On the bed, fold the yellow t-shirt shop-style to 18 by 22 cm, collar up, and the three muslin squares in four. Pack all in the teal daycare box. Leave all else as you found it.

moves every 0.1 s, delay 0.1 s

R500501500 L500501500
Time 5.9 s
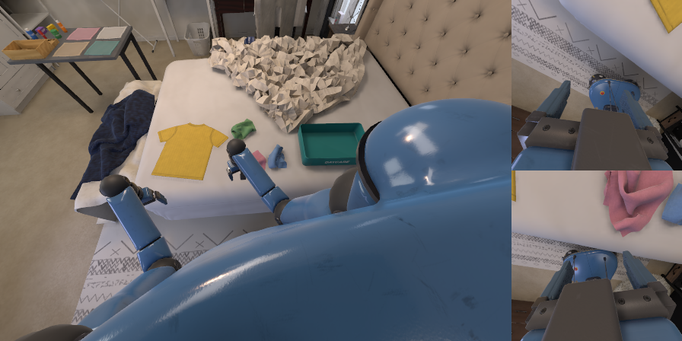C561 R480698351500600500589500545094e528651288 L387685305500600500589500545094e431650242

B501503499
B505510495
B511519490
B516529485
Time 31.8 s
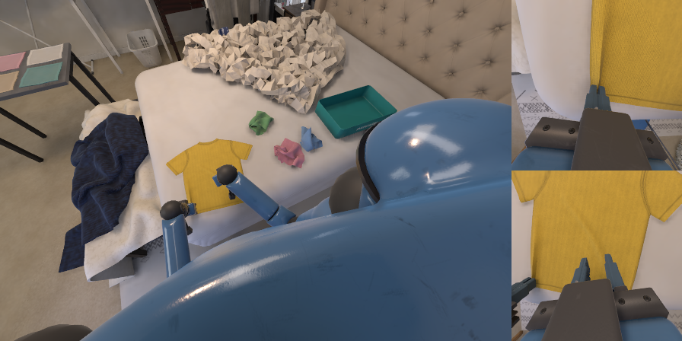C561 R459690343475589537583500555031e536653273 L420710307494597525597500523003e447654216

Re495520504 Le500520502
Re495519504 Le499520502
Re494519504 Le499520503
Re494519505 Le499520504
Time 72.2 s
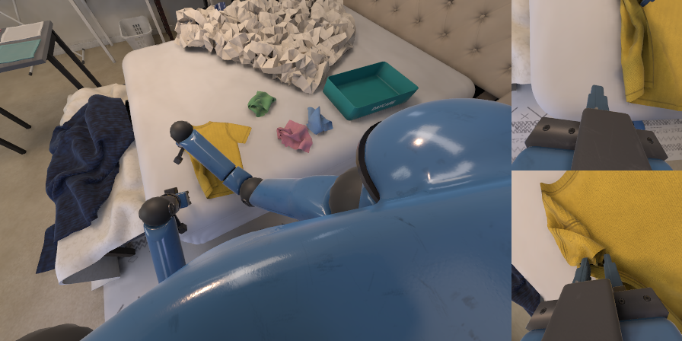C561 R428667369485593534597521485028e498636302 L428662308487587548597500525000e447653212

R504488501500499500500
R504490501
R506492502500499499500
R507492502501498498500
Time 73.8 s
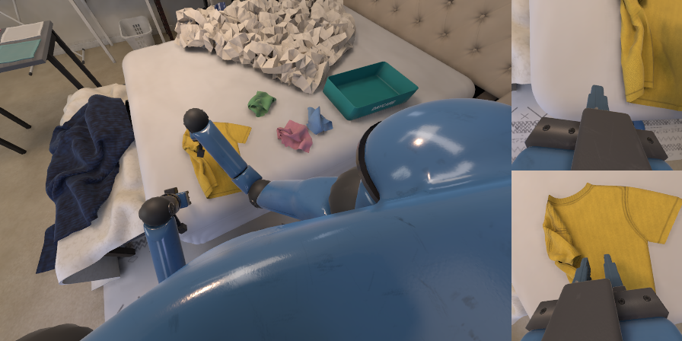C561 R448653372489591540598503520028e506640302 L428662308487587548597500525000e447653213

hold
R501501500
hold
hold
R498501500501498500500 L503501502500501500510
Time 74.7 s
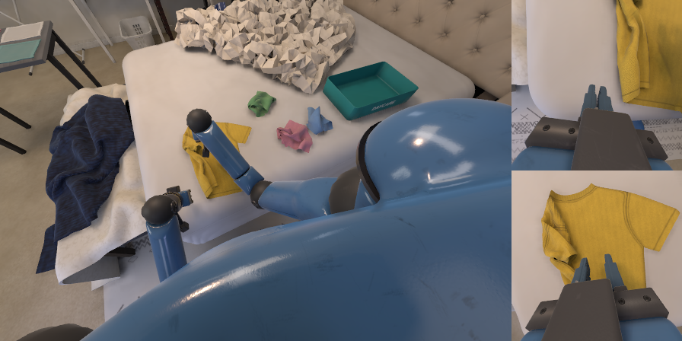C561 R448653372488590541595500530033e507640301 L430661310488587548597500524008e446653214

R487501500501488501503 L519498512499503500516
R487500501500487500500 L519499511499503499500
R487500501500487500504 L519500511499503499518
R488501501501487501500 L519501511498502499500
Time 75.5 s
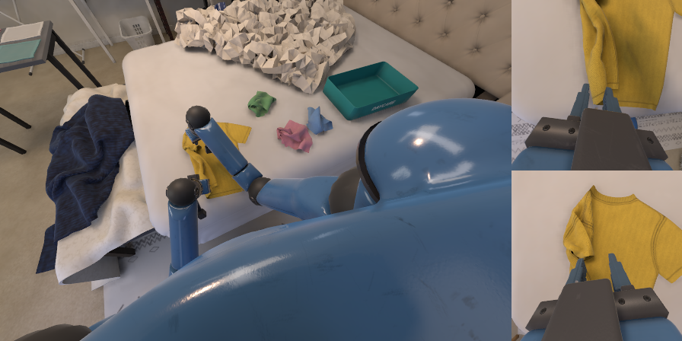C561 R437654373472590534577500563044e505639304 L447660319492589545599500517028e446654227

R490510502500487500500 L518509509498503499500
R491510502500488500500 L517510509498502499500
R493509501500490500503 L514509508497502500500
R495507501500493500500 L510507505498502500500
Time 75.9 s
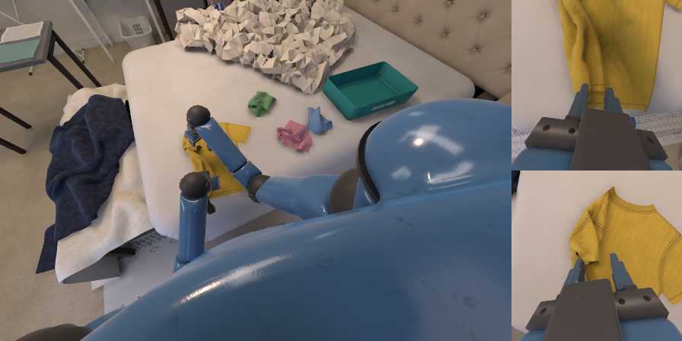C561 R433657374467590528564500577049e505637306 L454663324494590542599500513032e447653231

R496505501500495500500 L506505503
L503503501
hold
hold
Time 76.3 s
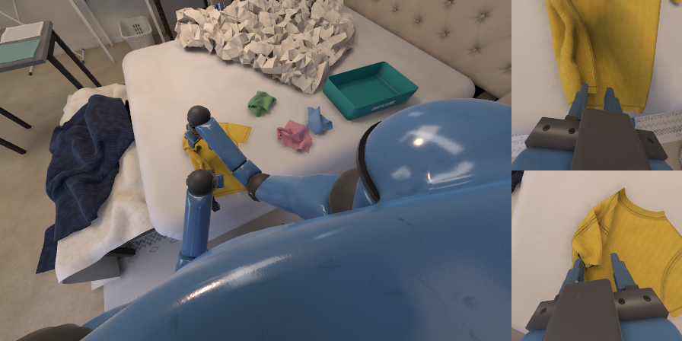C561 R431659374465590525558500582052e504637307 L458665325495591541599500511032e448653233

hold
R500503500 L500503500
R500505500500500500496 L500504500
R501508500 L500506501
R501510499500500501492 L500507501499500500500
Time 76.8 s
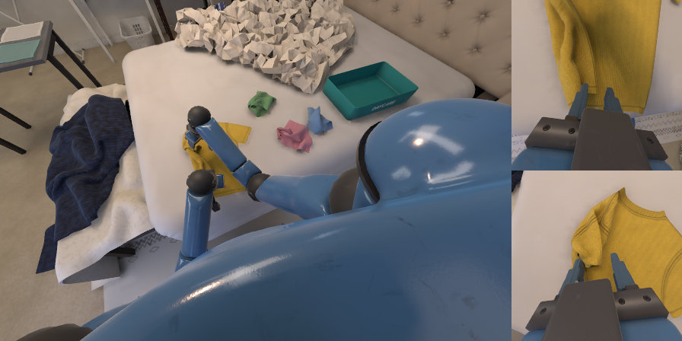C561 R431660374465590525558500582052e505637306 L458666325495591541599500511032e448653233

R501513499 L499508502
R501514499500500500489 L499509502
R501513499 L500509502
R501511499 L500508501500500499500
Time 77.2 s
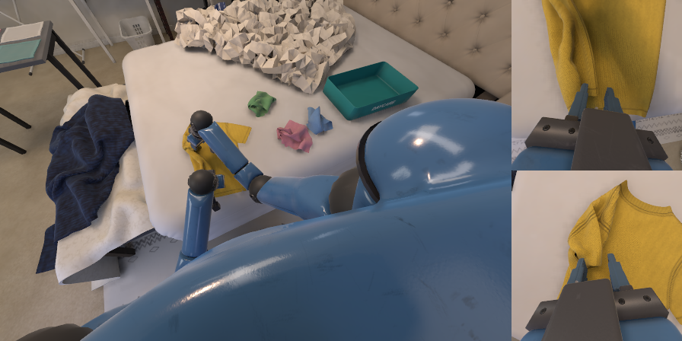C561 R431665374464590525558500582041e506638305 L457669326495592540599500511032e447653232

R501508500 L500506501
R501506500 L500504501
hold
hold
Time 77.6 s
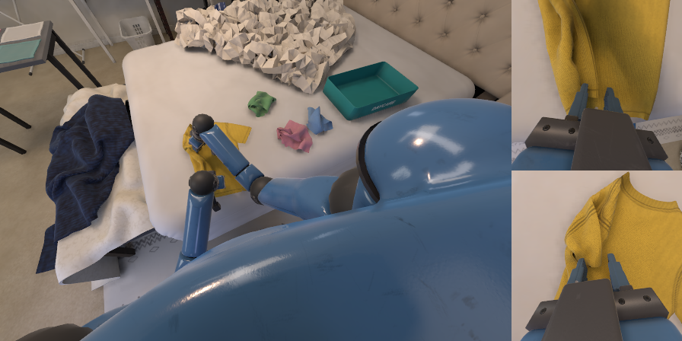C561 R432668374464590525558500582041e507639304 L457671327496592540599500511032e447653232

hold
R499501500500500500493 L499502500500500500497
R499501500500500500487 L498502500500500500492
R500501500 L498501500
R500501500500500500482 L498501500500500500488
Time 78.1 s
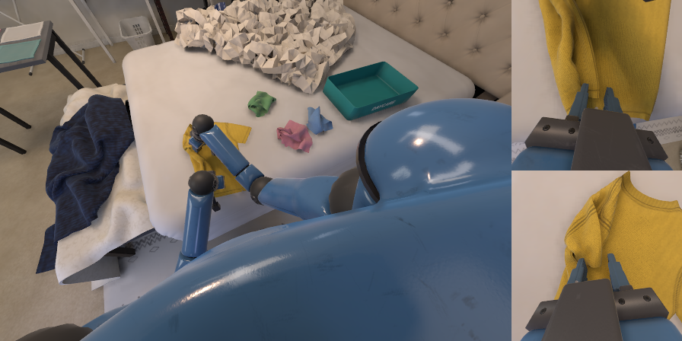C561 R432668374464590525558500582041e507639304 L457671326496592540599500511025e447653232

L498501500
R500501500500500500493 L498501500500500500492
L498501500
R500501500500500500492 L498501500500500500497
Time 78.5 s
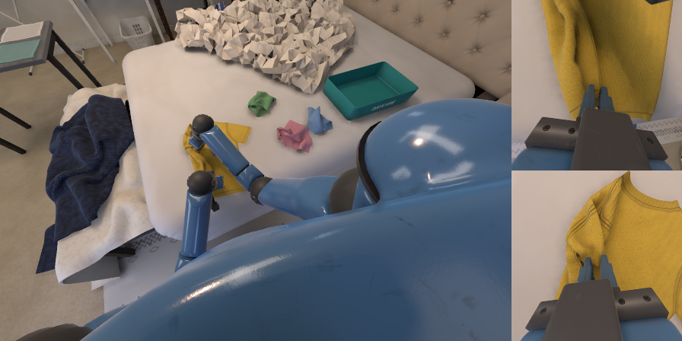C561 R432668374464590525558500582017e507639304 L456671326496592540599500511011e447653232

R500501500500500500492 L498501500
R500501500500500500497 L498501499500500500497
L498501499
L498502500
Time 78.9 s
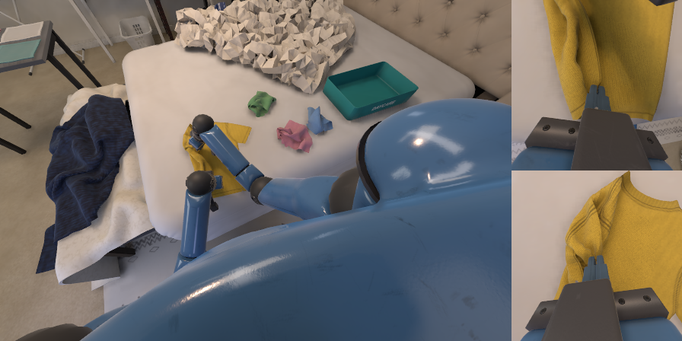C561 R432668374464590525558500582003e507639304 L455671326496592540599500511002e447653232

L498502500
hold
L499501500
hold
hold
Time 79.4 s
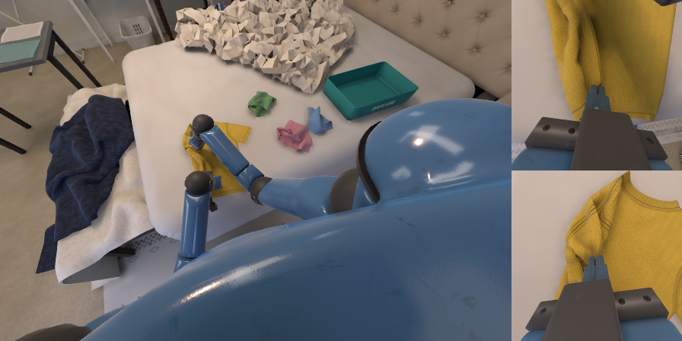C561 R432668374464590525558500582003e507639304 L454671326496592540599500511002e447653231

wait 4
R500498500 L500498498501500500500
R500495500500501501500 L499495497502499500500
R498490500501501501500 L497491495502499501500
R497486501501501501500 L496487493503498501500
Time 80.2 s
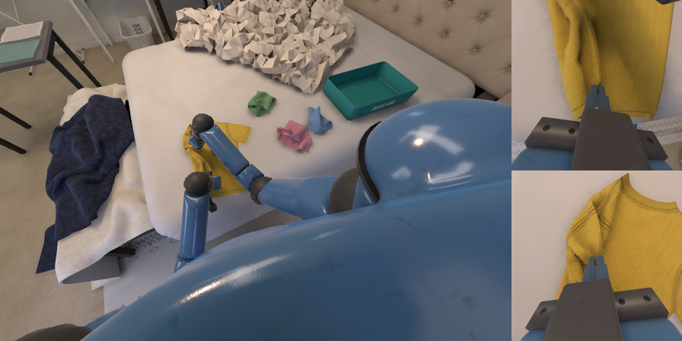C561 R432667374464590526558500581003e507639304 L454670326496591541599499512002e447653231

R495482501501502501500 L495484492503498501500
R494482501501502501500 L494484491503498501500
R493484501501502501500 L492486491503497500500
R492486501501502501500 L490489490503497500500
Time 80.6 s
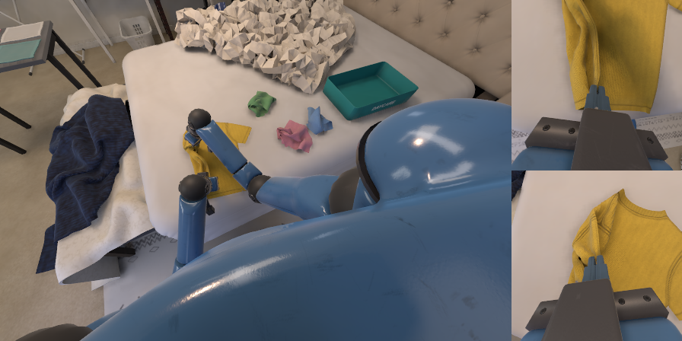C561 R430660374463589528560500580003e505638306 L452663322493589545599500515002e446653228

R490487500501503501500 L489490490503498501500
R488488500501503502500 L489490490503498501500
R485489499501503502500 L487491490502497501500
R483489499502503502500 L485493490502497500500
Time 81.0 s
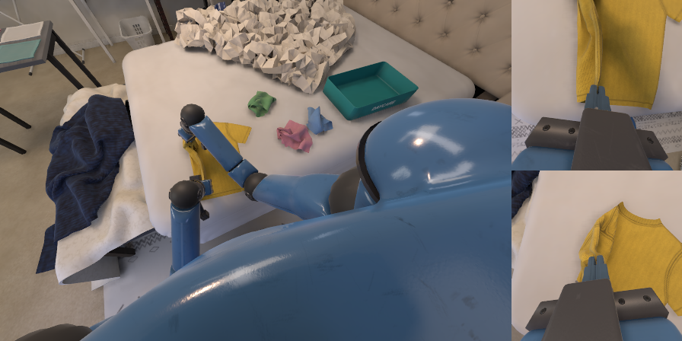C561 R426653375462587531563500578003e501635307 L447658318491587549598500518002e446654224

R481490499502503502500 L484494491502497500500
R480492499501503501500 L483494491502497501500
R480493499501503501500 L484496491
R481495498501503501500 L485498492501498500500
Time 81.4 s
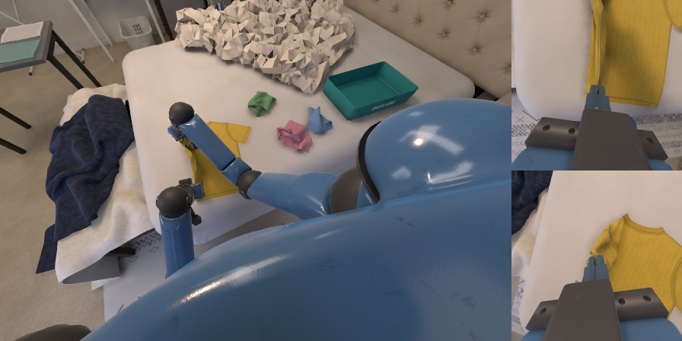C561 R417649374462586534567500575003e496632307 L440654314488585551597500523002e445654220

R486497499501502501500 L488499494501498500500
R491499499501501501500 L492500496
R496500500
hold
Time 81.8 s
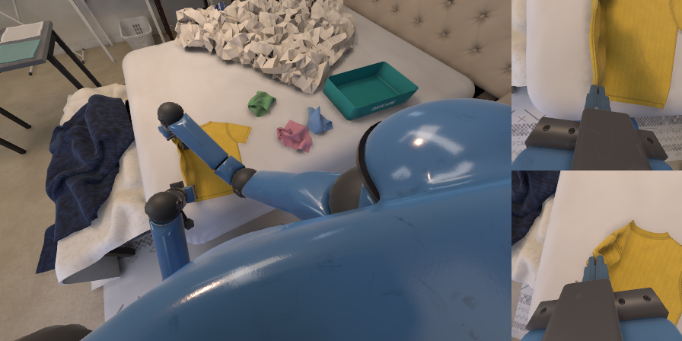C561 R411647374462585537569500572003e492629307 L435653311487585552597500525002e446654218

R500501500 L500501500
hold
hold
hold
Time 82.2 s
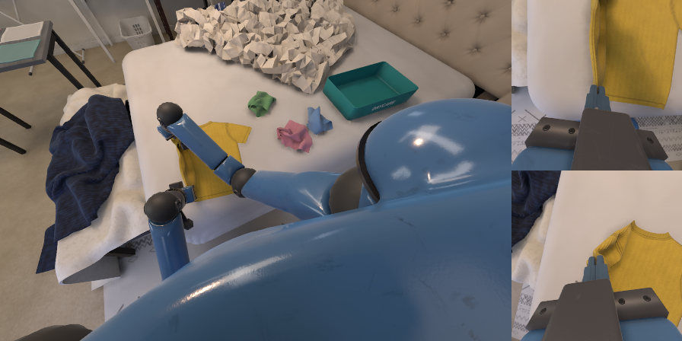C561 R411647374462585537569500572003e492629307 L435653311487585552597500525002e445654217

hold
R497501499 L498502499
R494502499501500501500 L496503498
R489503498 L493504496499499500500
R485504496501500501500 L491506495
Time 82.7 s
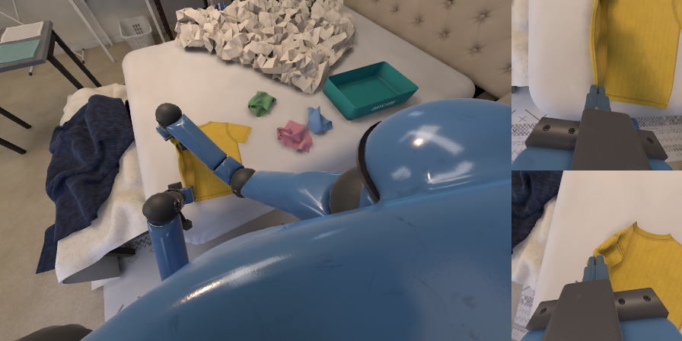C561 R409647374461584537569500572003e491628307 L433654310487585551597500525002e446654217

R481505495 L489507494
R481507495501500501500 L488508494499500500500
R481508496501499502500 L488508494
R482509496501499502500 L489508495499499500500
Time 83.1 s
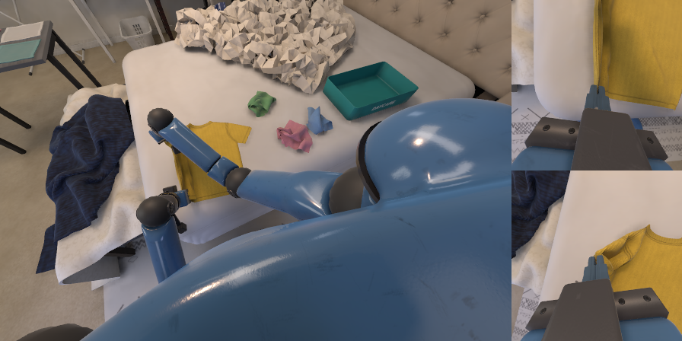C561 R401650372460583538569500573003e488626306 L428656308487586550597500525002e446653214

R483509496501500501500 L491508495
R484510495501500501500 L491508496498500500500
R485511495501500501500 L491509496
R486512497501500501500 L492509497499500499500
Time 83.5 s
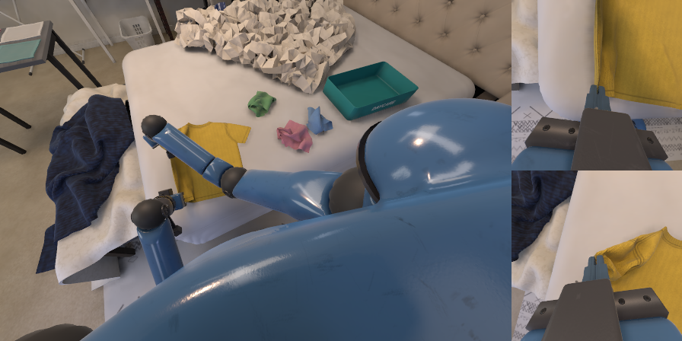C561 R393654370458582539569500573003e485624305 L424659306487587548597501526002e447653212

R486513497501500501500 L493509497
R487515496501500501500 L494509497499500500500
R488516496501500501500 L494509497
R488517497501500501500 L494509498499500500500
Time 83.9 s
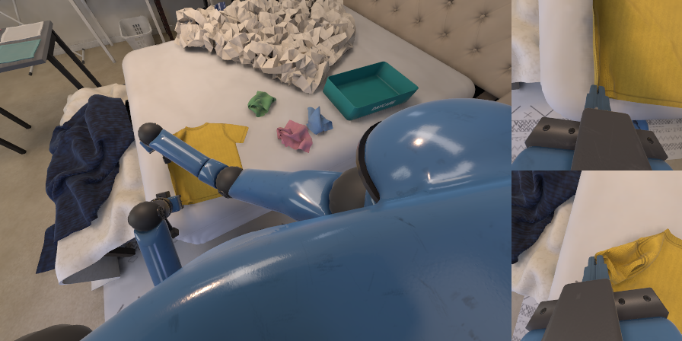C561 R387659368457581540569500573003e482621304 L421663305487587547597500526002e448653211

R490518498501500501500 L495509498
R492517498 L496508499499500500500
R494512498500500501500 L498506499
R496507498 L499504500
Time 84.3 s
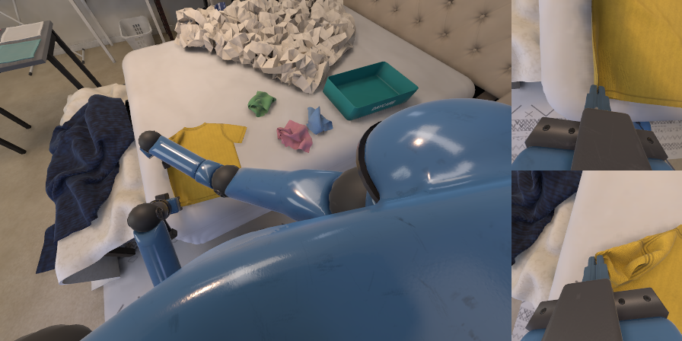C561 R383666367457580541569500573003e479618304 L419666304488588546597500526002e449653210

R499505499
hold
R500501501 L500501500
hold
R500501500500500500516
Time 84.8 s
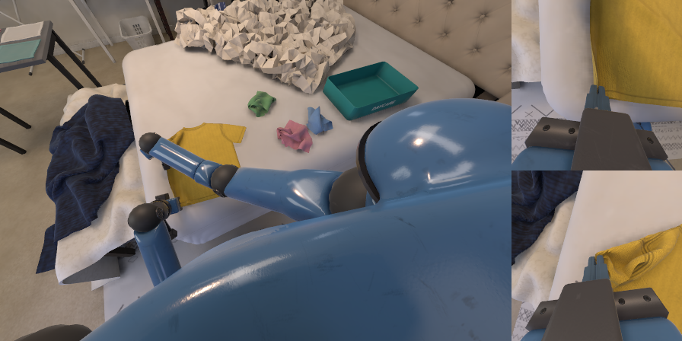C561 R383668367456580541569500573003e478618304 L419667304487588546597500526002e449653210

R500500500
R499499500500500500531
R499495500
R500491500500500500532
R501488500
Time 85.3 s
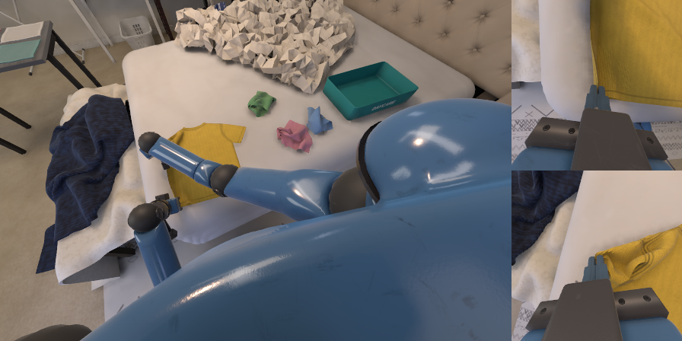C561 R383666367456580541569500573005e478618304 L419667304487588546597500526002e449653210

R502487501
R503488501
R504489501
R504491500
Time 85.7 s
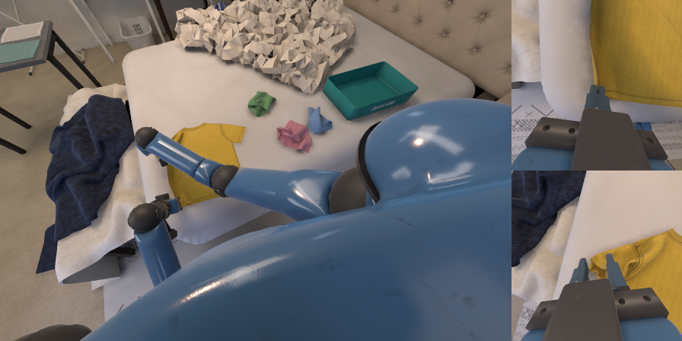C561 R383660367456580541569500573035e479619304 L419667304487588546597500526002e449653210

R505492500500501500500
R507492499499502499500
R509493498498502498500
R510494497498502498500
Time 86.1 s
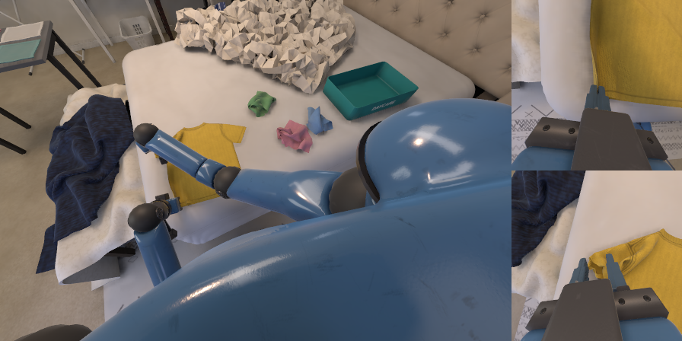C561 R386656367457580541570500572035e480620304 L419667304487588546597500526002e449653210

R512494497498503498500
R514495497498504497500
R514496496497504497500
R514497496497504497500
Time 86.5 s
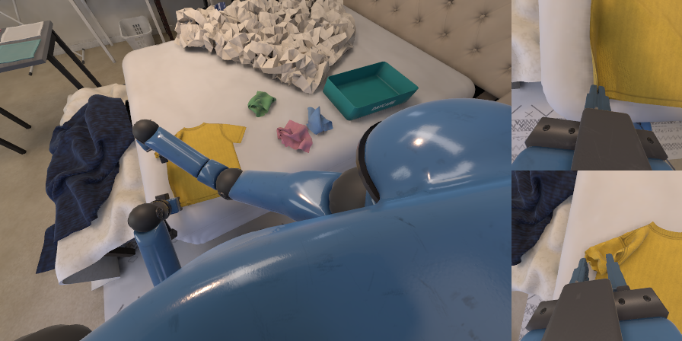C561 R391653366462583540573500569035e482622303 L419667304487588546597500526002e449653210

R514498497497504497500
R510500497498503498500
R506501498499502499500
R503501499
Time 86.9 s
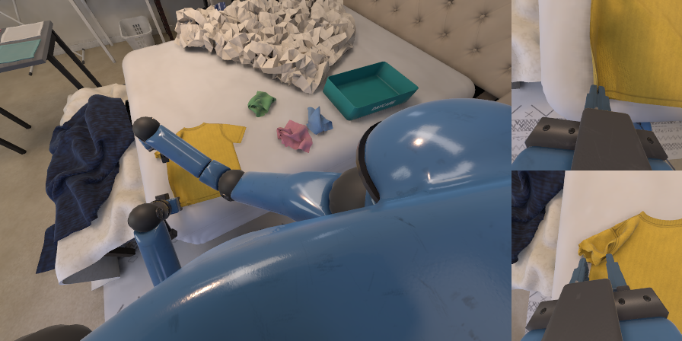C561 R397652364467586539576500565035e483624303 L419667304487588546597500526002e449653210

hold
hold
R499502501
R497504501
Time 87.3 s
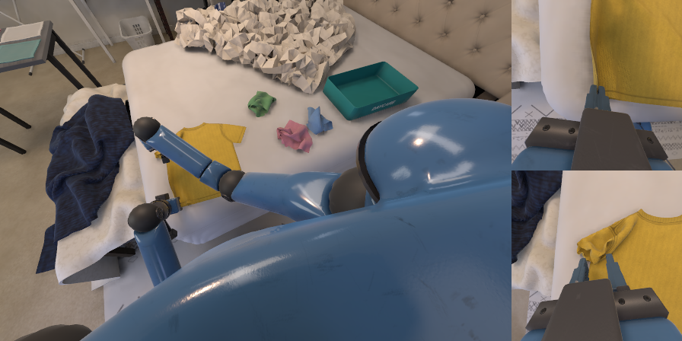C561 R398652364468586539577500564035e483624303 L419667304487588546597500526002e449653210

R495506501
R494508501
R492510501
R491511501499500499500
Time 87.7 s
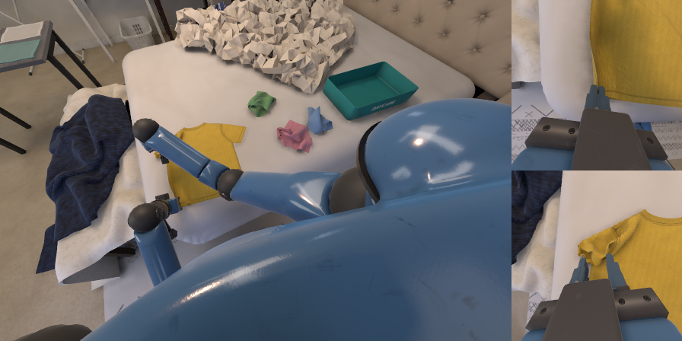C561 R395654365468586539577500564035e482623303 L419667304487588546597500526002e449653210

R492511502
R493509502
R495507501
R496504500
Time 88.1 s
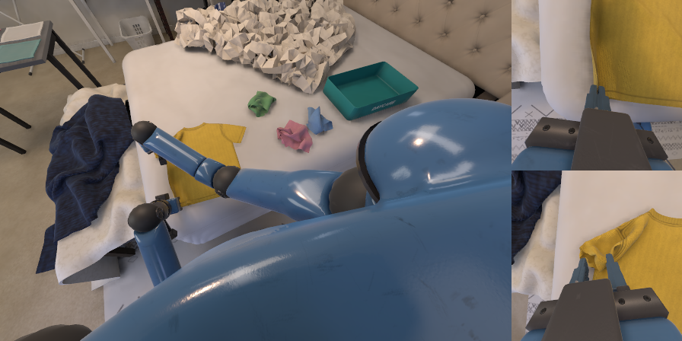C561 R392659365469587538577500564035e480619304 L419667304487588546597500526002e449653210

R498502500
hold
hold
R500503502
R499505503500500500496
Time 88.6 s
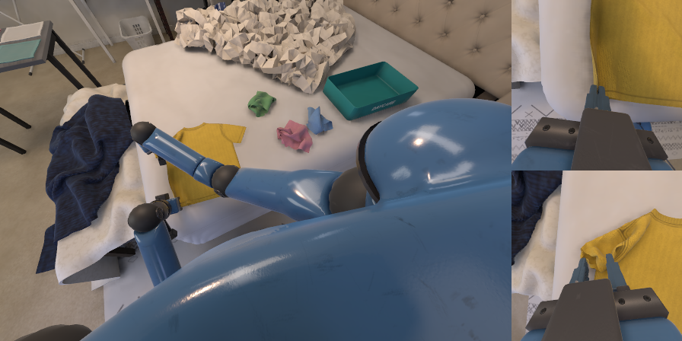C561 R391659365469587538577500564035e479619304 L419667304487588546597500526002e449653210

R498507504
R497509505
R498512503
R500514501
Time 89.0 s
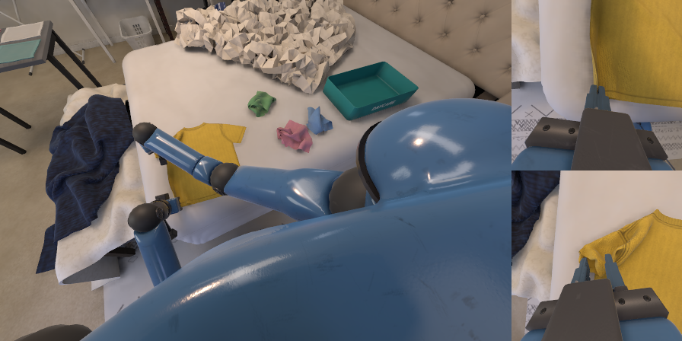C561 R390662367469587538577500564031e478617305 L419667304487588546597500526002e449653210

R500514500
R500513500
R500510500
R500507500500500500497
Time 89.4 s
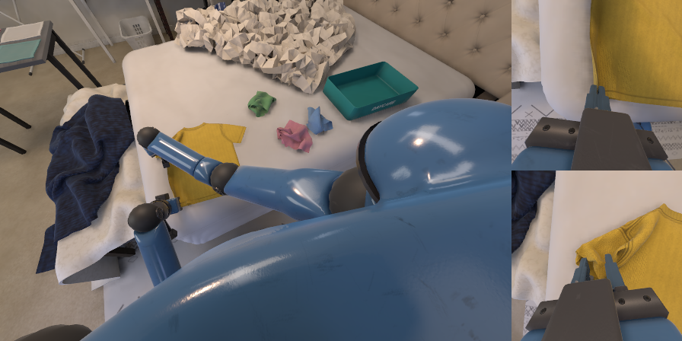C561 R390668367469587538577500564031e478617305 L419667304487588546597500526002e449653210

R500504500500500500496
R500502500500500500508
R500501500500500500503
hold
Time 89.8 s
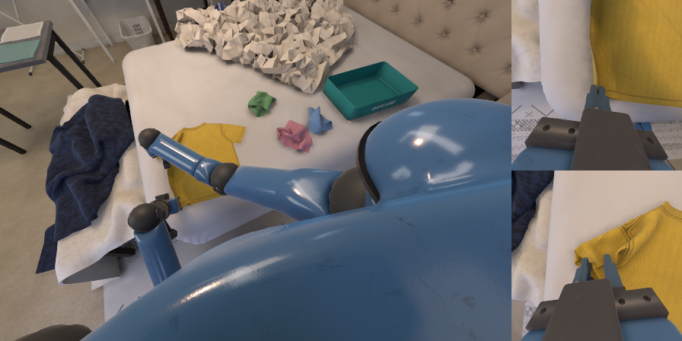C561 R390669367469587538577500564027e478617305 L419667304487588546597500526002e449653210

hold
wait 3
R499501500500500500492
R498501499500500500490
R498501498
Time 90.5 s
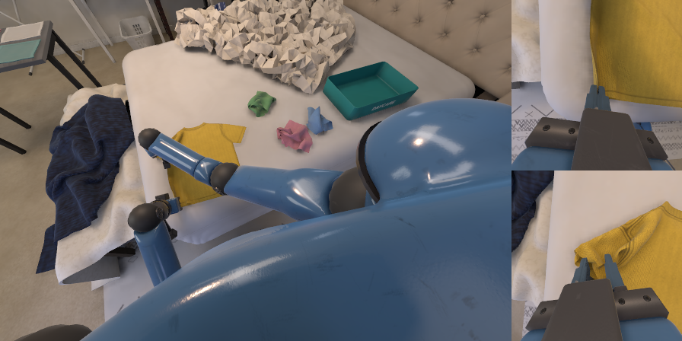C561 R390669367469587538577500564030e478617305 L419667304487588546597500526002e449653210

R498500498
R498501499500500500492
R498501499500500500490
R498501499500500500497
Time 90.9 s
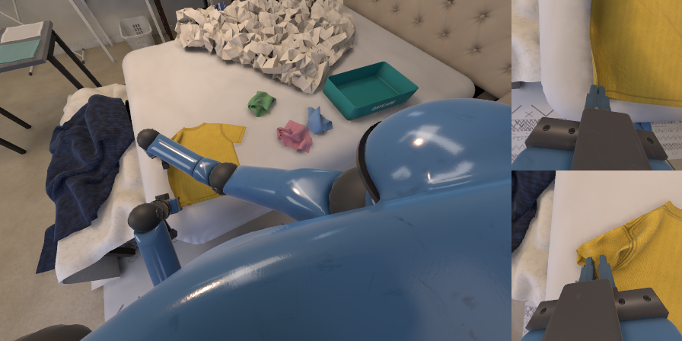C561 R390669367469587538577500564010e478616305 L419667304487588546597500526002e449653210

R498501499500500500496
R498501499
R498501499500500500495
R498501499
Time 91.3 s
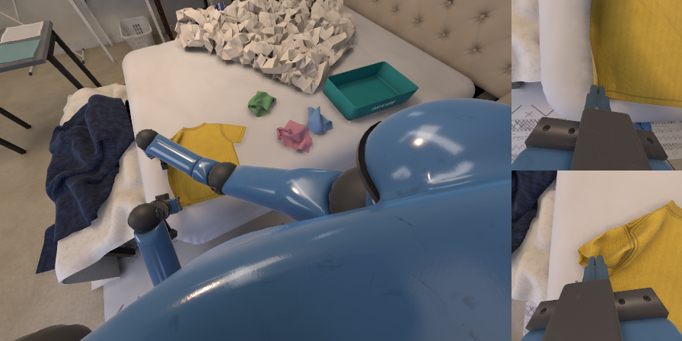C561 R389669366469587538577500564002e477616305 L419667304487588546597500526002e449653210

R499501499
R499501499
hold
hold
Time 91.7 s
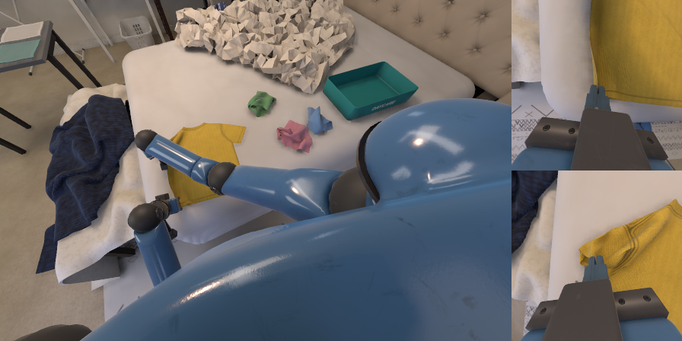C561 R388669366469587538577500564002e477615305 L419667304487588546597500526002e449653210

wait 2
R500498501501500501500 L500501500499499499500
R499494502 L501500499
R498489503502501501500 L501499499500499500500
R496484504503502501500 L501498499500498500500
